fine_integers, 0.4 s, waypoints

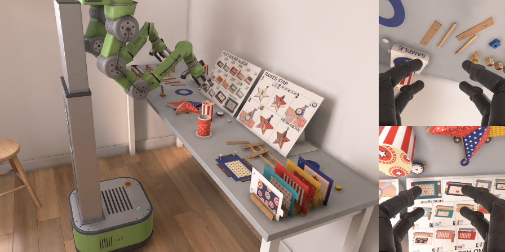R 534 -111 172, 56 11 -82, -7 99 8, 56, tips 18 -36 147, 18 36 147, -18 36 146, -18 -36 147. L 495 382 184, 52 23 -82, -45 89 -4, 56, tips 18 36 147, 18 -36 147, -18 -35 147, -18 36 147. Base. Camera -256 -1632 763, 38 81 -44, 91 -41 4
53447,-11055,17183,-599,25445,1357,5590,1834,-3587,14673,1842,3602,14677,-1842,3557,14634,-1842,-3566,14672,49526,38206,18424,-6033,24712,1328,5617,1824,3631,14691,1842,-3585,14668,-1842,-3537,14693,-1842,3576,14702,0,0,0

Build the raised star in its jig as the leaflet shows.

55528,-12527,17183,-10299,23229,-2032,5557,1834,-3565,14670,1842,3653,14655,-1842,3558,14633,-1842,-3570,14667,49521,38191,18433,-6030,24708,1332,5644,1824,3627,14694,1842,-3574,14674,-1842,-3484,14686,-1842,3590,14699,-6,28,0
